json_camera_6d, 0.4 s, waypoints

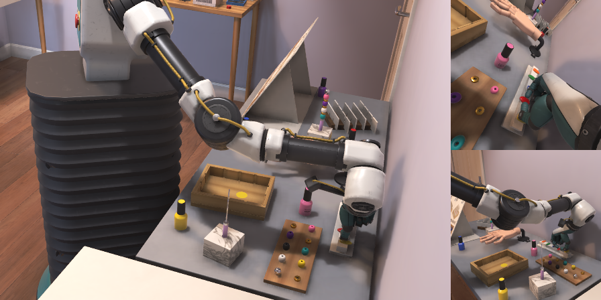R 273 190 1198, -7 85 52, 31 -48 82, 4, tips 18 32 107, 18 59 108, 7 43 71, -10 40 63, -21 39 57. Camera 761, 7 -86 -50
{"arm": {"position": [0.273, 0.190, 1.198], "rotation": [-0.949, -0.214, 0.231, 0.308, -0.476, 0.824], "gripper": 0.004, "thumb": [0.018, 0.032, 0.107], "index": [0.018, 0.059, 0.108], "middle": [0.007, 0.043, 0.071], "ring": [-0.010, 0.040, 0.063], "little": [-0.021, 0.039, 0.057]}}

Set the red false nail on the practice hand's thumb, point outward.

{"arm": {"position": [0.272, 0.186, 1.197], "rotation": [-0.949, -0.216, 0.230, 0.308, -0.479, 0.822], "gripper": 0.000, "thumb": [0.018, 0.036, 0.104], "index": [0.019, 0.054, 0.106], "middle": [0.006, 0.043, 0.066], "ring": [-0.010, 0.040, 0.058], "little": [-0.021, 0.040, 0.053]}}
